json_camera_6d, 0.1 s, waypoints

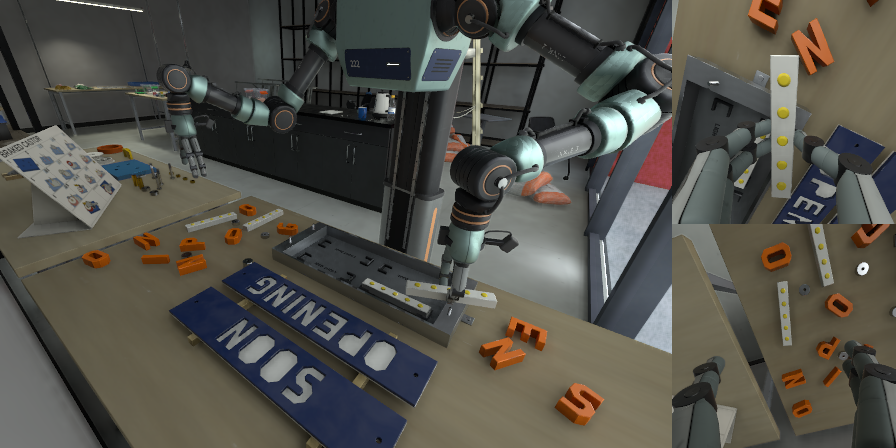R -430 -173 900, -2 88 47, 62 38 -68, 126, tips 0 -75 146, 12 74 147, -12 74 147. L 217 127 573, -2 87 49, -24 47 -85, 18, tips 0 16 144, 12 -19 146, -12 -18 146. Base. Camera 479, 3 -89 -46
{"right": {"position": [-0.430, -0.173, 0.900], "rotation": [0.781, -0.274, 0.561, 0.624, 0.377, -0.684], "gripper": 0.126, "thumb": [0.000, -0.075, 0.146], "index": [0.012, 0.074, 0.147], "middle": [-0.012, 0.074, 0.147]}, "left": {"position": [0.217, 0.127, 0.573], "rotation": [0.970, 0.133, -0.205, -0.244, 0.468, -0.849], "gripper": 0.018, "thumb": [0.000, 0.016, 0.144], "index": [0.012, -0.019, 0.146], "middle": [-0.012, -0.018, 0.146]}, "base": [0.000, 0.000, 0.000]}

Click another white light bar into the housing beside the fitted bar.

{"right": {"position": [-0.430, -0.173, 0.901], "rotation": [0.781, -0.273, 0.562, 0.624, 0.376, -0.685], "gripper": 0.126, "thumb": [0.000, -0.075, 0.146], "index": [0.012, 0.074, 0.147], "middle": [-0.012, 0.074, 0.147]}, "left": {"position": [0.209, 0.095, 0.633], "rotation": [0.922, 0.205, -0.330, -0.388, 0.449, -0.805], "gripper": 0.003, "thumb": [0.000, -0.014, 0.127], "index": [0.012, 0.006, 0.135], "middle": [-0.012, 0.008, 0.134]}, "base": [-0.001, 0.000, 0.000]}
